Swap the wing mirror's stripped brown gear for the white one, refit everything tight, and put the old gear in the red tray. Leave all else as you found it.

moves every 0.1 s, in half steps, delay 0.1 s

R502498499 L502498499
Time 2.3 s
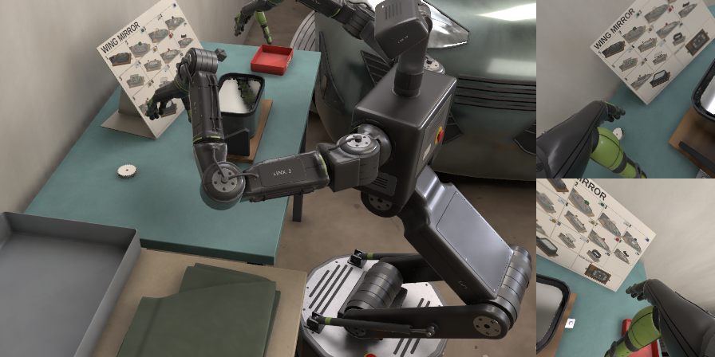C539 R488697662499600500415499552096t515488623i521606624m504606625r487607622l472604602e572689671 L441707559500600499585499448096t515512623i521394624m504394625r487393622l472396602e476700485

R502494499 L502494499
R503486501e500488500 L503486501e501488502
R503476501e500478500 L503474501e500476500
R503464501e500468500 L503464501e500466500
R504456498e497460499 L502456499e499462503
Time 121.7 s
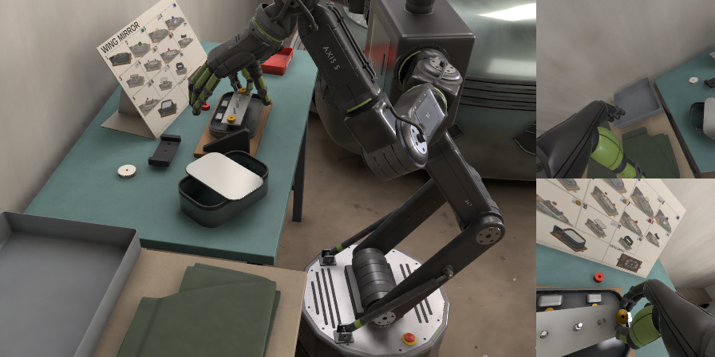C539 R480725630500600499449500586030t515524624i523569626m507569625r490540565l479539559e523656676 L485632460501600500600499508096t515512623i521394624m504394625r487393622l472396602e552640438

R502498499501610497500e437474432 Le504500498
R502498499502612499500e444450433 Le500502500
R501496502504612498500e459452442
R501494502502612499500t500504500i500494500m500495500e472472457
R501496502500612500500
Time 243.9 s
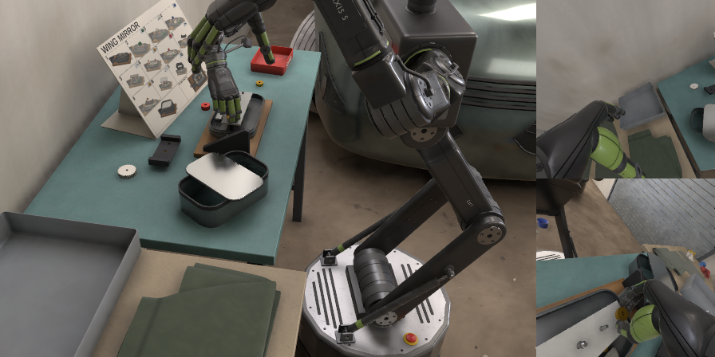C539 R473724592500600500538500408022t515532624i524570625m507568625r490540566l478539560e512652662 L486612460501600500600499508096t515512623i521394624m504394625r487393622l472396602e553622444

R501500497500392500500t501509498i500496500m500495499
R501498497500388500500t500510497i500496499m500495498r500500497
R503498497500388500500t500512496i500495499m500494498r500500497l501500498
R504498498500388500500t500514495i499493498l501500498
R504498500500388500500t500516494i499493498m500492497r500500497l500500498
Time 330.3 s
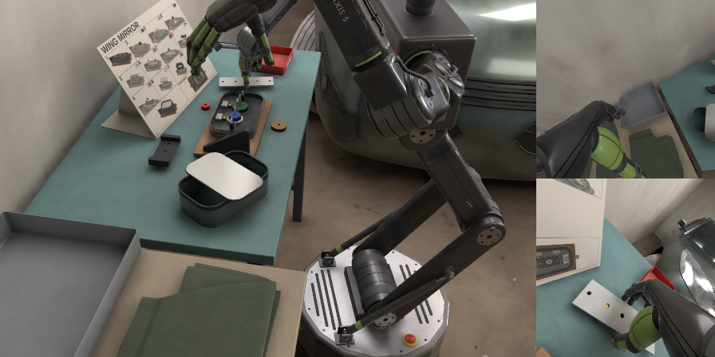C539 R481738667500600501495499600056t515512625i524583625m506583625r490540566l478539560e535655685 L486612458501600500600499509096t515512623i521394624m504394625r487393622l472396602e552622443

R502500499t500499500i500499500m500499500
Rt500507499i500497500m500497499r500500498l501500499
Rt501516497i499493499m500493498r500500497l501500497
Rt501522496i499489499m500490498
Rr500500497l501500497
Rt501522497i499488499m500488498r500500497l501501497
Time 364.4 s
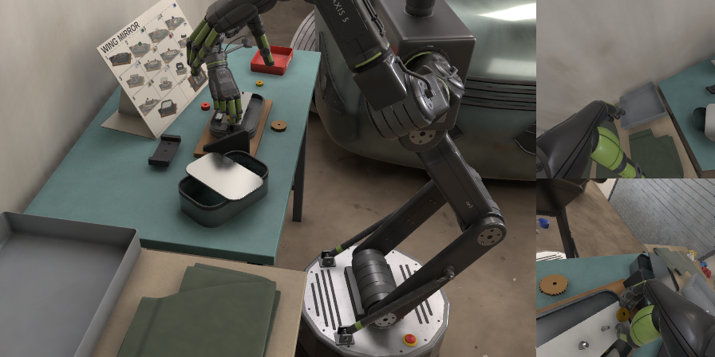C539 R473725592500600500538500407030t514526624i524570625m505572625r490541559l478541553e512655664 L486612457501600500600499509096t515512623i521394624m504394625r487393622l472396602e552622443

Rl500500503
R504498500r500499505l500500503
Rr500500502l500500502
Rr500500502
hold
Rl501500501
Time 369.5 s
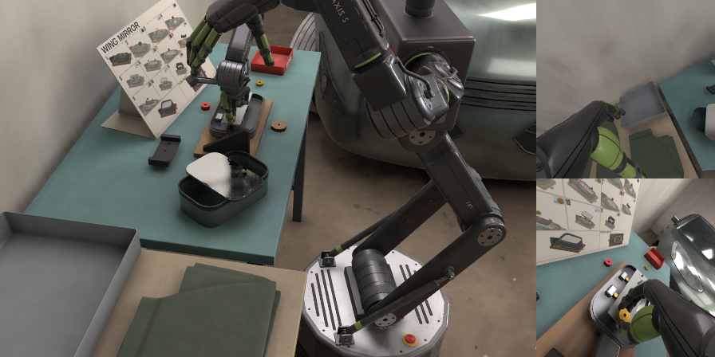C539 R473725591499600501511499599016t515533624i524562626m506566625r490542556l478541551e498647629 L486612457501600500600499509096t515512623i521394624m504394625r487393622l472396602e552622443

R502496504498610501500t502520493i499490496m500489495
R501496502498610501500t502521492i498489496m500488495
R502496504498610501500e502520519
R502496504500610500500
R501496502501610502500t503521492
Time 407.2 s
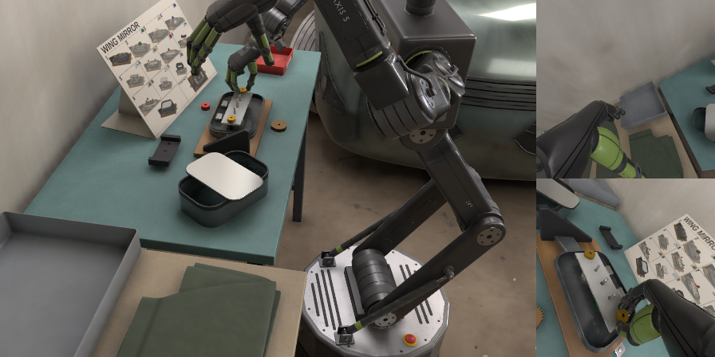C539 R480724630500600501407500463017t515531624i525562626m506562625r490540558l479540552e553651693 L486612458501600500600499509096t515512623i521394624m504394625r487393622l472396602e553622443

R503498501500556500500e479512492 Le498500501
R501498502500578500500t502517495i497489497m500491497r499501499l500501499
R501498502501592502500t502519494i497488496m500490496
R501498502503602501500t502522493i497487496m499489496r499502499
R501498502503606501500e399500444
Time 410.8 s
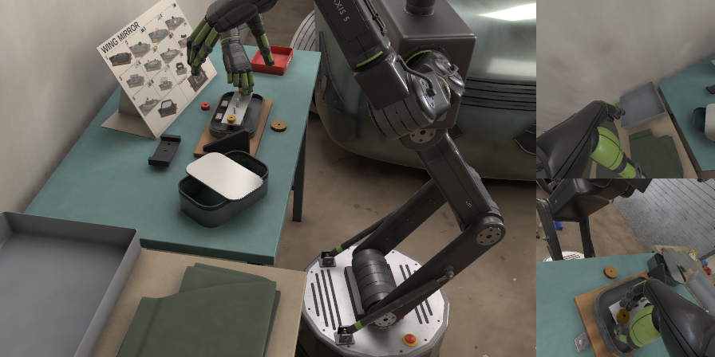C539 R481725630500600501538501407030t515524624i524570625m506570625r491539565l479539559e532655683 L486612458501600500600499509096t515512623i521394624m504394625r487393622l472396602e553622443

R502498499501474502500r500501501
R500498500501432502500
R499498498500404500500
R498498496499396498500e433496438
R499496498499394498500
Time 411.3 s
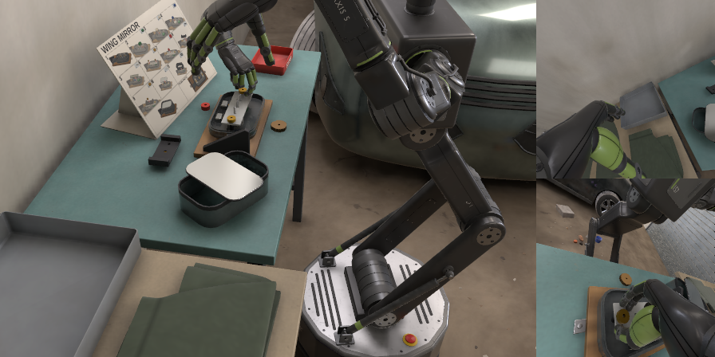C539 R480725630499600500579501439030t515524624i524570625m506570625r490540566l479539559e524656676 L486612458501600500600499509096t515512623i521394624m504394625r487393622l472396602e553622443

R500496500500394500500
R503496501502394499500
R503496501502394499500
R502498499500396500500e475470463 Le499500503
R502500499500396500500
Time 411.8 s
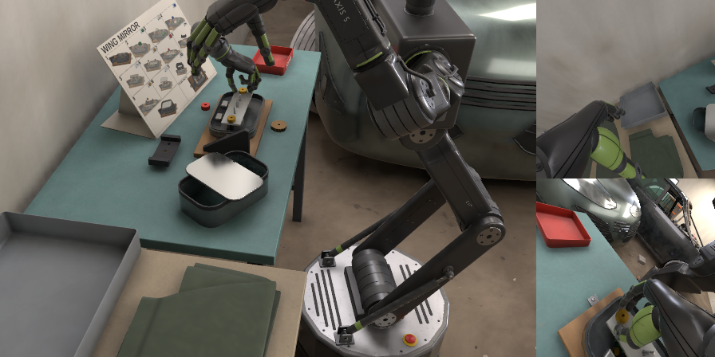C539 R480725630499600500595501532030t515524624i524570625m506570625r490540566l479539559e512654664 L486612458501600500600499509096t515512623i521394624m504394625r487393622l472396602e553622443

R503496501502396499500e490468483
R503496501502396499500
R503498501500396500500
R503500501500396500500
R503500501500396500500
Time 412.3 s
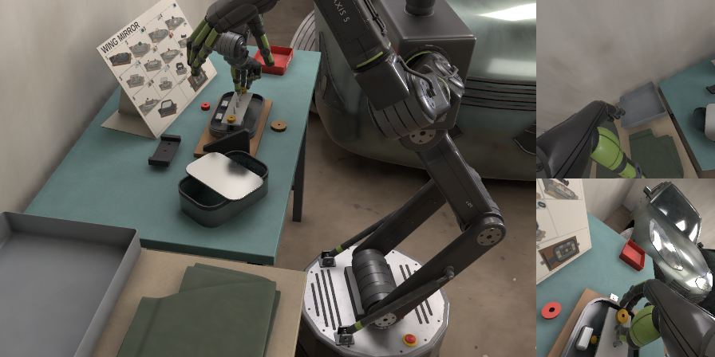C539 R480725630499600500526500597030t515524624i524570625m506570625r490540566l479539559e511646661 L486612457501600500600499509096t515512623i521394624m504394625r487393622l472396602e553622443

R503500501499396498500
R503498503500398500500
R503498503500396500500e555504561
R503498501500396500500e576526578
R503500501498396501500e592536580
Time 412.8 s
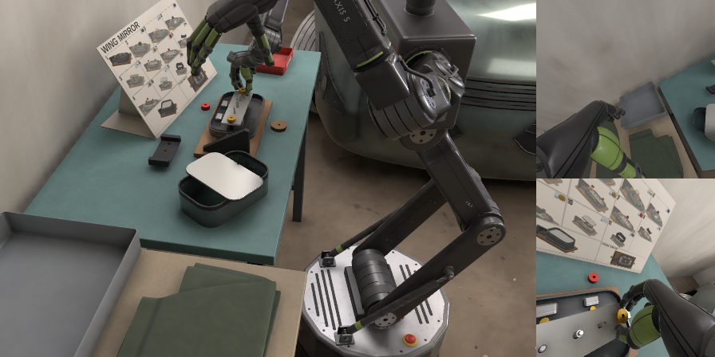C539 R480724630500600501434500575030t515524624i524570625m506570625r490540566l479539559e521644673 L486612457501600500600499509096t515512623i521394624m504394625r487393622l472396602e553622443

R502500504498396501500t500504500i500496500m500496500e603534575 Le495504502
R502498504498396501500e606530562
R502498504500404500500t500504500i500496500m500496500
R500498504498414501500t500504500i500496500m500496500
R501498502497424499500i500495500m500501500
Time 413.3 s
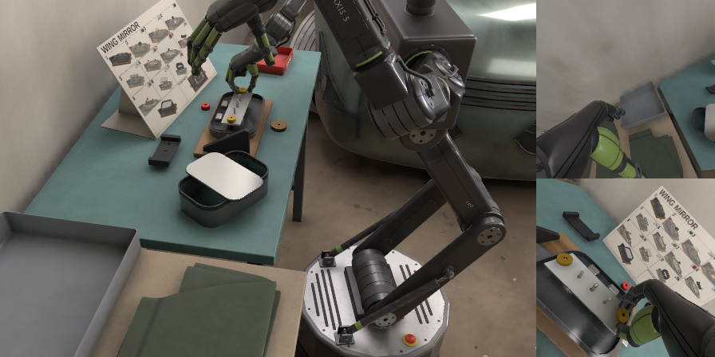C539 R481725630500600501400500492022t515528624i524566625m506566625r490540566l479539559e546651691 L486612458501600500600499509096t515512623i521394624m504394625r487393622l472396602e553622443

R499498503498452501500t500504500i500501500
R501498502498482501500t501505499i499496499m500497499
R501498502t501514495i499493497m500492497r500500497l500500498
Rt502521492i498488496m499488496l501500497
R500498500500504500500r500500497
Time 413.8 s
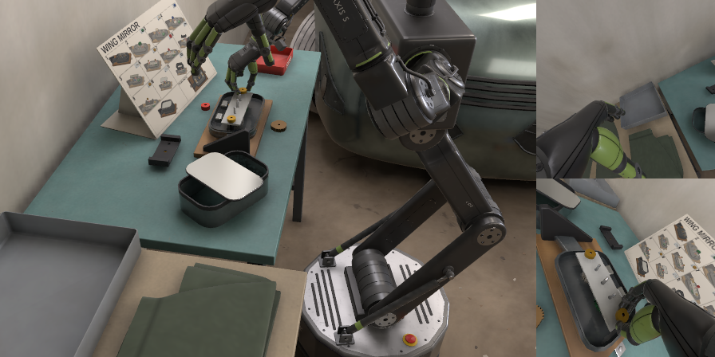C539 R481725630500600501407500463018t515531624i524564625m506563624r490540564l479539558e553652693 L486612458501600500600499509096t515512623i521394624m504394625r487393622l472396602e553622443

R502498499500530500500t501514496i499491498m500494499r500500497l501501497
R503496501500562500500m500496499e473508492
R500496500501582502500t502514496m500495498r500500497l500500498
R500498500501594502500t503517495i498490497m500493497r500500497l500500498
R500498500501602502500t503519494i498489497m500492497l500500498
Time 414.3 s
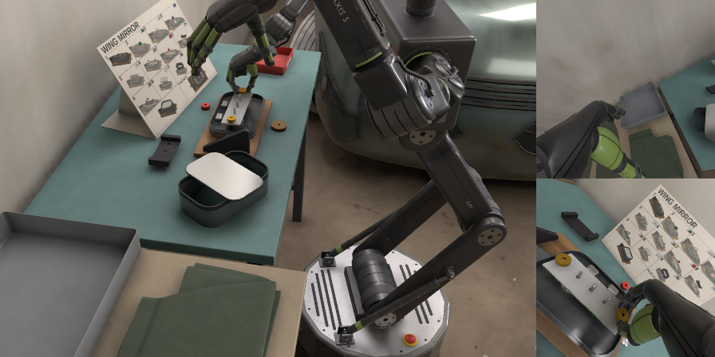C539 R481725630500600500400500510017t514531624i524564625m506563625r491540560l479539555e547653691 L486612458501600500600499509096t515512623i521394624m504394625r487393622l472396602e552622443

R500496500500606500500t503521493i498489496m500492497r499501497l500501498
R498496501500606500500l500501498
R498496501503606501500
R498496501502606499500e430512435
R500498500502606499500t505522492r500502499l500501499e437486436 Le503496497
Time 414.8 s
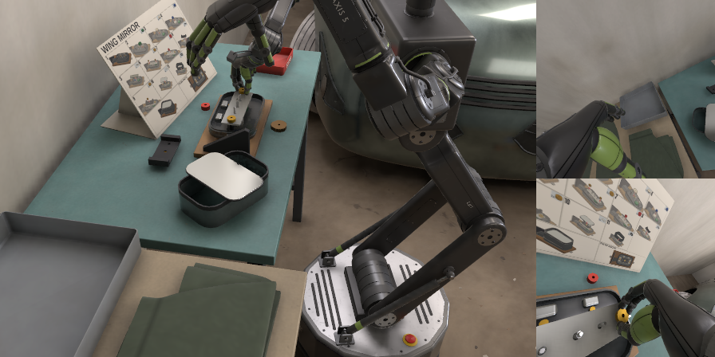C539 R480725630499600500452499588016t513531624i524562625m506562625r490541557l479541552e524655677 L486612457501600500600499509096t515512623i521394624m504394625r487393622l472396602e552622443

R501498502500606500500e443458435 Le500498500
R499496503500606500500e458452444
R499496503500606500500e470474456
R499496503500606500500
R499496503500606500500
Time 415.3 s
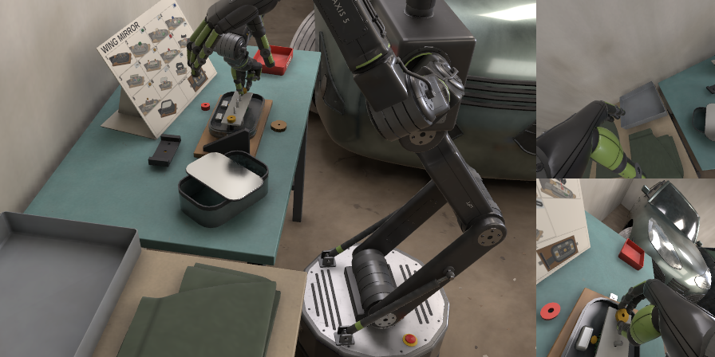C539 R480725629499600501554500584016t513531624i525563625m506563625r490543556l478542551e511649661 L486612457501600500600499509096t515512623i521394624m504394625r487393622l472396602e553622443

R500496504498606501500t506520493
R500496504498606501500
R502496504498608501500e514510522
R502496504499608503500
R502496504499606503500
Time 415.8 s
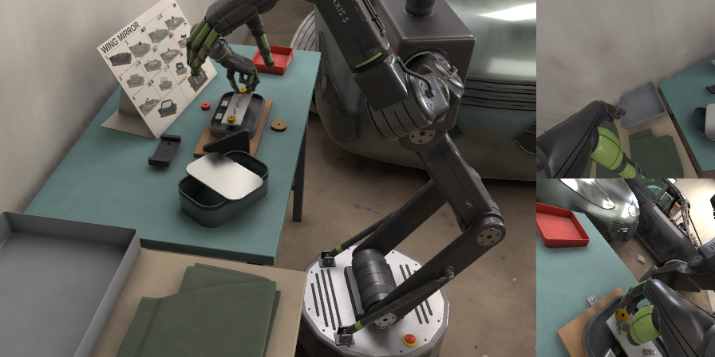C539 R480725630499600501599500511016t515531624i525563625m506562625r490543556l478542551e512653663 L486612457501600500600499509096t515512623i521394624m504394625r487393622l472396602e553622443

R502496504498606501500
R503496503496606502500
R503496503497606503500t503513496i498493498m500495498
R503496503499608503500t501502500i500499500m500499500
R505496502498592501500t500498500i500502500m500502500
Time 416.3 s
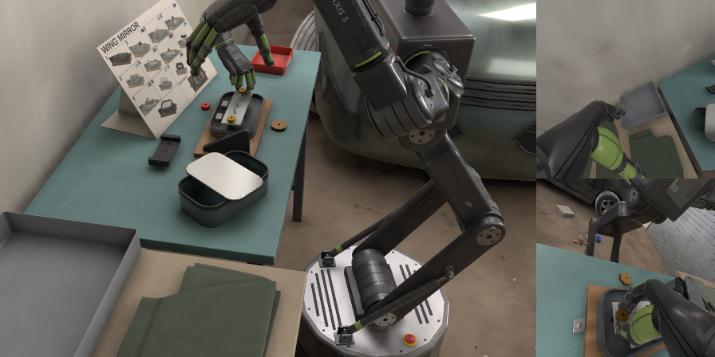C539 R480725630499600502557502418018t514530624i524564625m506562625r490543556l478542551e527655679 L486612458501600500600499509096t515512623i521394624m504394625r487393622l472396602e553622443

R503496501496552502500t501497500i501504500m500504500
Rt501496500i500505500m500505500
R500498500i500503500m500503500
Rt500498500m500502500r500500501l500500501
R500498500500484500500i500501500m500501500r500500503l500499504
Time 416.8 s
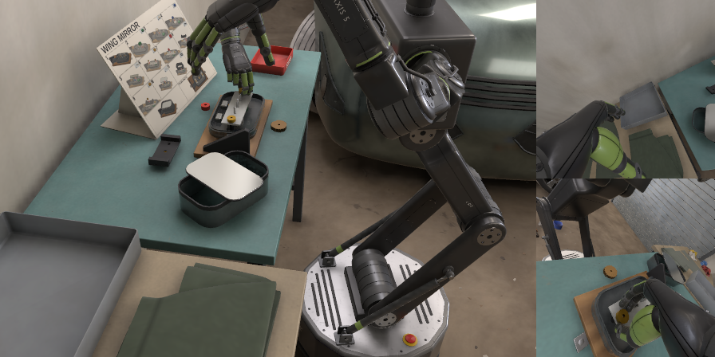C539 R480725630499600501538501407027t514526624i525568625m506568625r490543556l478542551e532655683 L486612458501600500600499509096t515512623i521394624m504394625r487393622l472396602e553622443

R500498500500444500500i499501500m500501500r500499503l500499503
R499498498500410500500t501499500r500498506l501498505
R498498496500396500500m500501500r500499504l500500503e428498436
R497498499500394500500r500500504l500500503
R500496500500396500500r500500502l500500502
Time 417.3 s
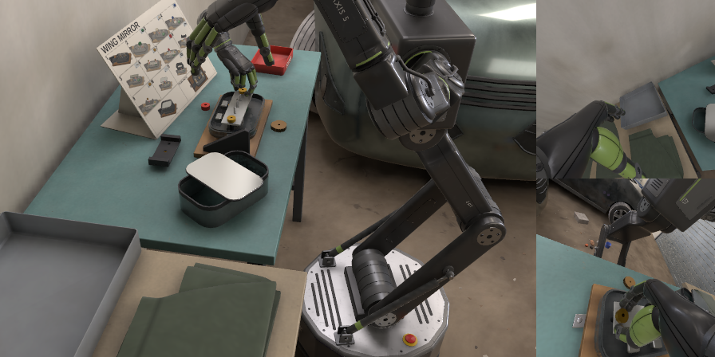C539 R480725630499600500587501450029t515525624i524569625m506569625r490541562l478540557e521656674 L486612458501600500600499509096t515512623i521394624m504394625r487393622l472396602e553622443

R503498501502396499500r500500502
R503498501502394499500r500500502
R500498500500394500500r500500502l501500501e471470460 Le496500502
R500496500500396500500r500499501
R501496502502396499500r500499501e490468483
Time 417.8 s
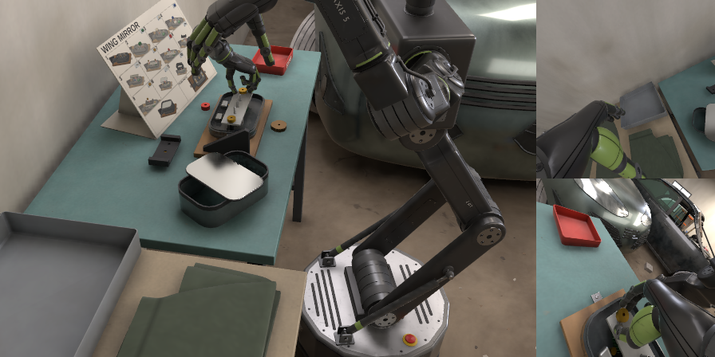C539 R480725630499600500585501553030t515525624i524569625m506569625r490541566l479540559e511651661 L486612457501600500600499509096t515512623i521394624m504394625r487393622l472396602e553622443

R503498501502396499500l500499501
R503498501500396500500
R503498501500396500500
R503500501500398500500
R503498503499396498500
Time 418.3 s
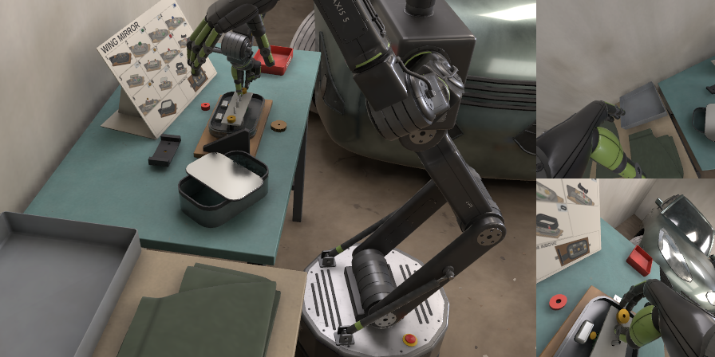C539 R480725630499600500513500599030t515525624i524569625m506569625r490540566l478539560e512646662 L486612457501600500600499509096t515512623i521394624m504394625r487393622l472396602e553622443

R503498503499396498500
R503498501500396500500e553502560
R503500501498396501500e568518570
R503500503498398501500e584524577
R502498504498396501500t500504500i500496500m500496500e599528575
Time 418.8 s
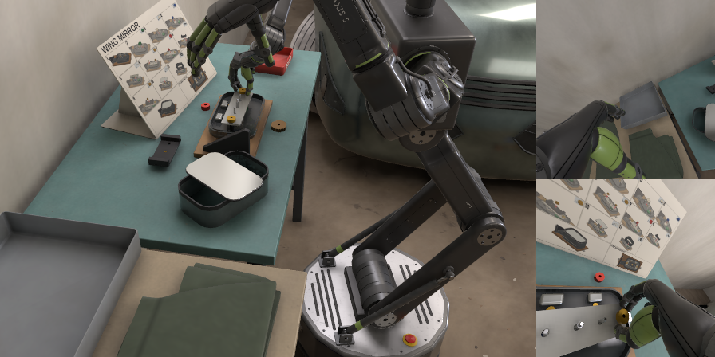C539 R480725630500600500425500566030t515525624i524569625m506569625r490540566l478539560e524646676 L486611457501600500600499509096t515512623i521394624m504394625r487393622l472396602e553622443

R502500504498396501500
R502498504498402501500t500504500i500496500m500496500
R501498502498412501500t500504500i500496500m500496500
R501498502498420501500t500504500i500501500m500496500
R501498502498442501500t500499500i500501500m501500500
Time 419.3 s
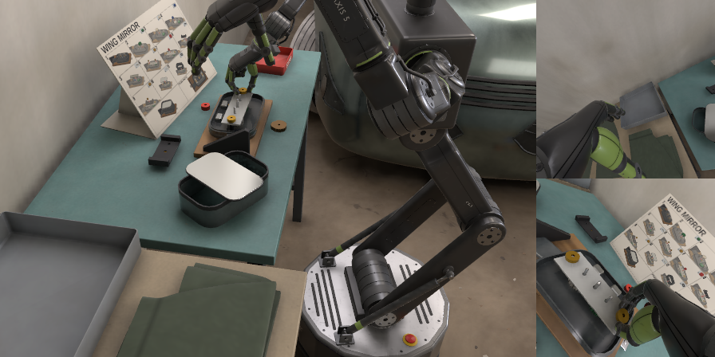C539 R481725630500600501402500482020t516529624i524564625m506565625r490540566l478539560e548650691 L486612458501600500600499509096t515512623i521394624m504394625r487393622l472396602e553622443

R499498503498474501500t500507498i499497499m500497498r500500499l500500499
Rt500516495i499491498m500493497r500500497l501500497
Rt501522492i499489497m499490496
Rt501519494i499492498m499492497r500500497l501501497
R501498502500518500500t501520493i499491497m499491496r500500497l501501497
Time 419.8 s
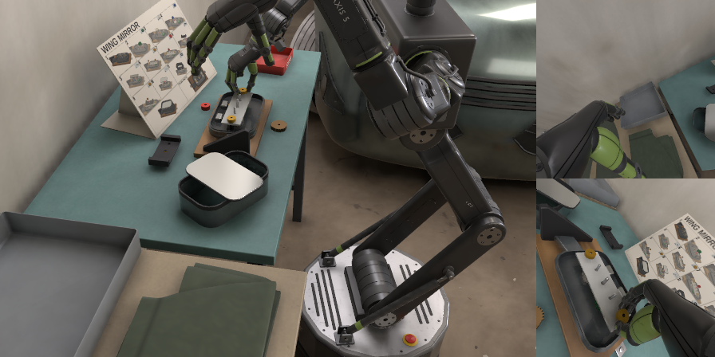C539 R481725630500600501407500464017t517531624i524563625m506563625r490540564l479539557e552651693 L486612458501600500600499509096t515512623i521394624m504394625r487393622l472396602e553622443

R499498503500550500500t500520493r500500497e482510495 Le498500501
R499496503500574500500t500518494m500491497r500500497l500500498
R498496501501590502500t500516495i498493498m500493498r500500497l500500498
R498496501501600502500t500518494i498492498m500492497l500500498
R498496501501604502500t501521493i498491497m500491496r500501498l500501498
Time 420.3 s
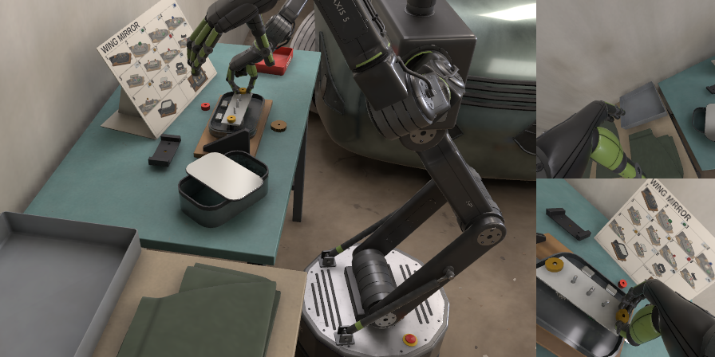C539 R480725630500600500402500521017t516530624i524562625m506563625r490540559l479540553e544652690 L486612457501600500600499509096t515512623i521394624m504394625r487393622l472396602e552622443

R499498503503606501500t501522492m500490496r500501498
R499496503502606499500l500501499
R499496503502606499500r499501499l500501499
R501496502502606499500e434500435
R501496502502606499500e440472434 Le498500501
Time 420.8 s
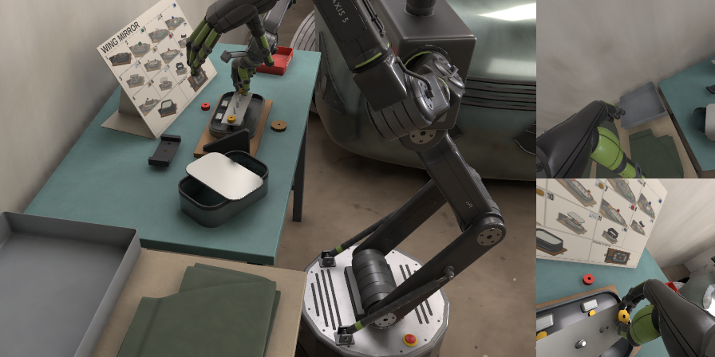C539 R480725630499600500463500593017t514530624i523561624m506563625r490541557l478541551e522656675 L486612457501600500600499509096t515512623i521394624m504394625r487393622l472396602e552622443

R501496502502606499500t504522493r500502499e451458439
R501496502500606500500e465462450
R500496500500606500500
R500496500500606500500
R500496500498606501500
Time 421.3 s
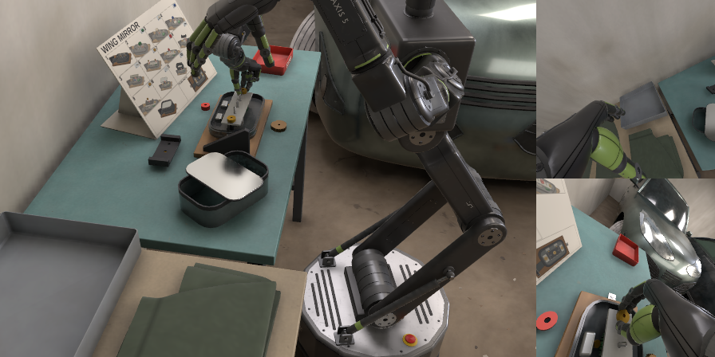C539 R480725630499600501556499583017t515531624i523562625m506564625r490543556l478542551e511649661 L486612457501600500600499509096t515512623i521394624m504394625r487393622l472396602e552623443

R501496502498606501500e502514505
R500496500498606501500
R500496500498606501500
R502496499496606502500
R502496499497606503500t503518494
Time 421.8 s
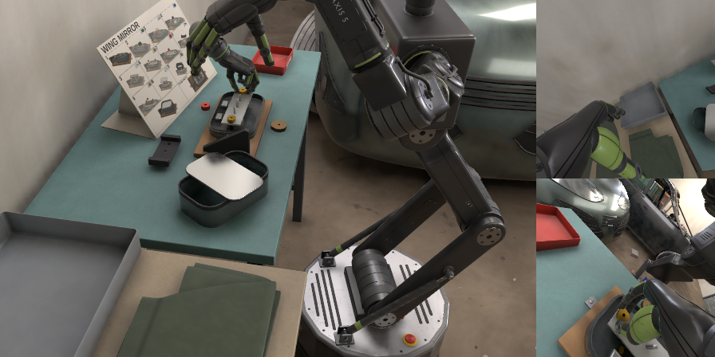C539 R480725630500600501600500499017t516532624i524563625m506564625r490543556l478542551e512654664 L486612458501600500600499509096t515512623i521394624m504394625r487393622l472396602e552622443

R502496499498606501500t502516495i499492498m499491496
R502496499500604500500t501511497i499494499m500493498
R502498499500604500500t500505499i500498499m500498499
R502496499499600503500t499499500i500501500m500501500
R502496499499566503500t499498500i500503500m500503500
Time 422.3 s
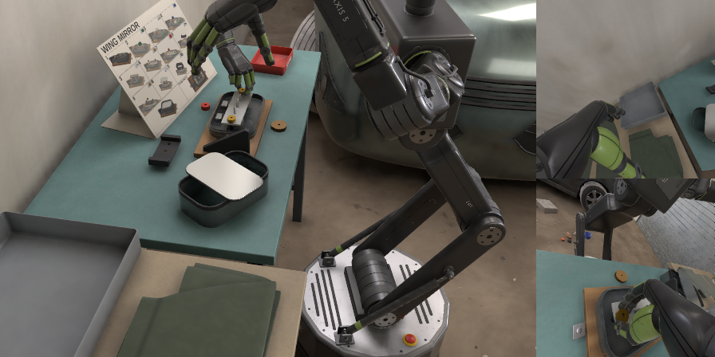C539 R480725630500600501555501417019t517530625i524563625m506564625r490543556l478542551e525656678 L486612458501600500600499509096t515512623i521394624m504394625r487393622l472396602e552622443

R502498499498526501500t500496500i499505500m500505500
Rt500495500i499506500m500505500r500499502l501498502
Rt499496500i500503500m500503500r500498506l500498505
R503498501500498500500r500499504l501498505
Rr500499503l500499503
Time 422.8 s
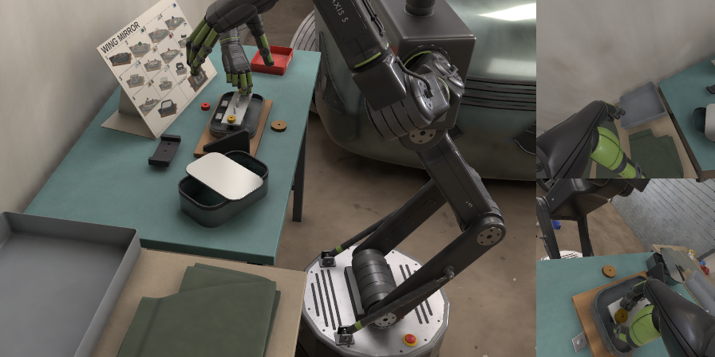C539 R480725630500600500537500407030t516524625i523569625m506570625r490541560l478540554e532656683 L486612458501600500600499509096t515512623i521394624m504394625r487393622l472396602e552622443

R503498501500480500500r500498503l500500502
R503498501500440500500r500498504l500500502
R500498500500408500500e435498446
R499498498502396499500r500500502l501500502
R499496498502394499500r500501501
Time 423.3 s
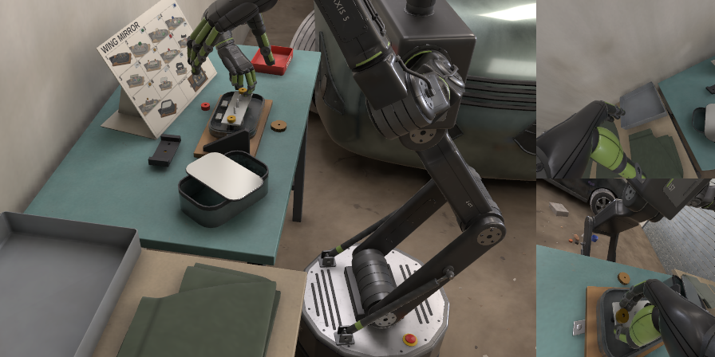C539 R480725630499600500576500435030t515524625i524569625m506570625r490539565l478539558e524656677 L486612458501600500600499509096t515512623i521394624m504394625r487393622l472396602e552622443

R502496499502394499500r500501501l500500502
R503496501500394500500l500500501
R504498500500394500500e466484458
R503498501502394499500e471470460
R503498501502394499500
